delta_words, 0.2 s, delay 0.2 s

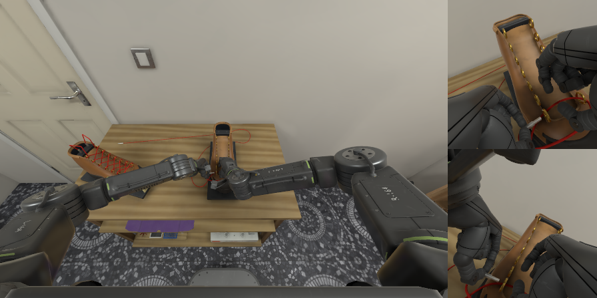R -17 587 376, -32 91 26, -5 -29 96, 6, tips 14 26 90, 15 53 92, 6 36 62, -8 34 56, -18 33 50. L -65 615 373, 38 92 -10, 2 -12 -99, 0, tips 15 -31 90, 16 -44 92, 6 -37 54, -8 -36 48, -18 -35 44. Base. Head 0 50. Camera 714, 0 77 64, 100 0 0

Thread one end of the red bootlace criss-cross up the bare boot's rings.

R left 2 down 10 cw 1 tipright 1 open 1t500499500i499501500m500500499r500500500l500500499 L right 10 away 1 open 1t500496498i501504497m500500501r500500500l500500500 B500500500 E500500
